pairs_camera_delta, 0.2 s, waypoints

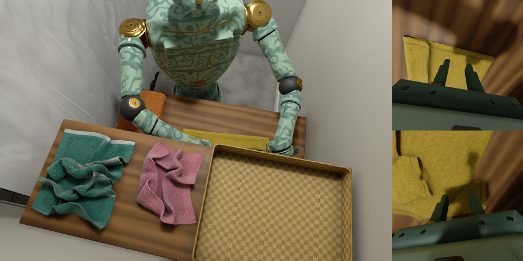R 35 175 1145, 7 47 88, 43 78 -45, 40. L 311 139 1146, 2 37 93, -10 93 -36, 34. Base. Camera 1202, -3 -37 -93

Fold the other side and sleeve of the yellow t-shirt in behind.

R: position x=-9 y=+18 z=-2 rotation rx=+2.7 ry=-1.1 rz=+1.5 grip=-5 | L: position x=+2 y=+13 z=+0 rotation rx=-0.4 ry=+0.3 rz=+0.5 grip=-5 | base forward=+0 left=+0 turn_left=+0.0
